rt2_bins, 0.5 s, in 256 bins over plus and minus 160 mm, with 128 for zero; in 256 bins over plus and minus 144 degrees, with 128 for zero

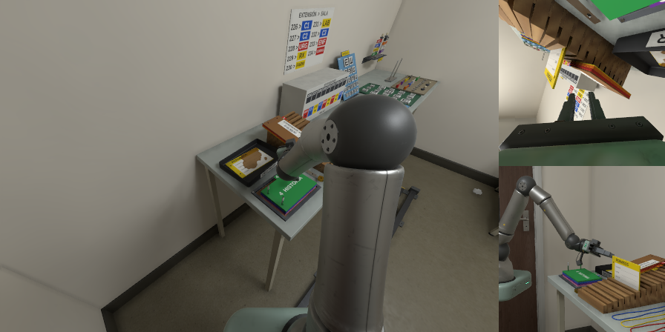R 661 -44 148, 94 -31 -16, 22 88 -42, 24. Base. Head 0 42. Camera 16 150 588, 74 0 -67, 0 -100 0

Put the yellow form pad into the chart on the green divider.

0 133 104 121 139 125 114 198 128 128 128 128 128
